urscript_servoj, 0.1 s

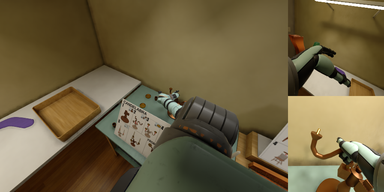R joints 4 37 14 45 -11 -78 152, 213 -763 129, 5 -54 -84, -59 -69 42, 0, tips 45 84 65, 19 39 47, 4 38 45. L joints -11 137 28 128 -145 46 -24, 468 220 702, 68 -58 -44, -69 -71 -13, 81, tips 13 10 103, 18 -89 104, 3 -89 105. Torso joints 442. Base. Head -54 45. Camera 40 -67 817, 41 -57 -71, -81 -59 0
servoj([0.0771, 0.6531, 0.2403, 0.7807, -0.2002, -1.3587, 2.6470]) # right
rq_move(255) # right
set_thumb([0.045, 0.084, 0.065]) # right
set_index([0.019, 0.039, 0.047]) # right
set_middle([0.004, 0.038, 0.045]) # right
servoj([-0.1843, 2.3940, 0.4952, 2.2311, -2.5235, 0.8022, -0.4248]) # left
rq_move(0) # left
set_thumb([0.013, 0.010, 0.103]) # left
set_index([0.018, -0.089, 0.104]) # left
set_middle([0.003, -0.089, 0.105]) # left
set_torso([0.442])
set_base([0.000, 0.000, 0.0000])
set_head([-0.9416, 0.7851])

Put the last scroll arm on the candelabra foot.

servoj([0.0996, 0.6545, 0.2259, 0.7303, -0.2137, -1.3369, 2.6542]) # right
set_index([0.019, 0.041, 0.046]) # right
set_middle([0.004, 0.041, 0.044]) # right
servoj([-0.1833, 2.3932, 0.4947, 2.2317, -2.5232, 0.8024, -0.4256]) # left
set_base([0.000, 0.000, 0.0001])
